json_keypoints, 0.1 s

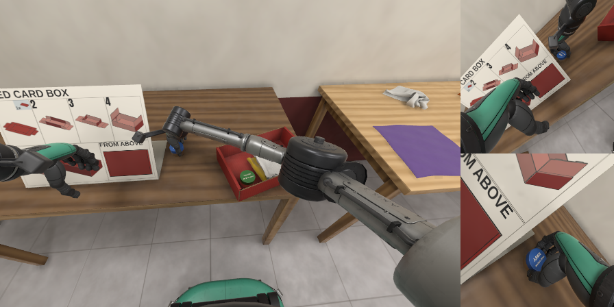R 593 150 830, 2 -1 -100, 92 39 1, 43, tips 15 19 124, 21 78 125, 3 76 125, -12 72 121, -28 73 109. L 391 321 950, -1 0 -100, -100 8 1, 60, tips 15 -9 124, 21 -84 125, 3 -84 126, -12 -85 122, -28 -87 109. Base. Head -5 42. Camera 131 -7 1306, 66 -6 -75, -9 -100 1
{"right": {"points": [590.9, 150.9, 949.6, 563.7, 137.7, 829.2, 621.8, 162.0, 829.9], "thumb": [15.0, 19.1, 124.0], "index": [20.7, 77.5, 125.4], "middle": [3.5, 76.5, 125.0], "ring": [-12.2, 71.5, 121.3], "little": [-27.7, 73.3, 109.3]}, "left": {"points": [391.8, 321.7, 1070.0, 351.0, 324.6, 950.3, 430.9, 318.0, 949.8], "thumb": [14.5, -9.0, 124.4], "index": [21.4, -83.9, 125.5], "middle": [3.4, -84.4, 125.6], "ring": [-12.4, -84.6, 121.6], "little": [-27.9, -86.7, 109.3]}, "base": [0.0, 0.0, 0.000], "head": [-0.087, 0.734]}

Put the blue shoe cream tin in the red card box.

{"right": {"points": [589.6, 145.1, 975.2, 569.0, 134.9, 854.9, 613.9, 153.3, 855.5], "thumb": [16.8, 37.4, 120.0], "index": [20.2, 63.5, 123.2], "middle": [3.8, 70.8, 123.8], "little": [-27.6, 73.2, 109.3]}, "left": {"points": [391.7, 321.5, 1070.2, 350.9, 324.5, 950.5, 430.9, 317.9, 949.9], "thumb": [14.6, -8.2, 124.4], "index": [21.3, -84.1, 125.5], "middle": [3.4, -84.6, 125.6], "ring": [-12.4, -84.0, 121.6]}, "base": [0.0, -0.1, 0.000]}
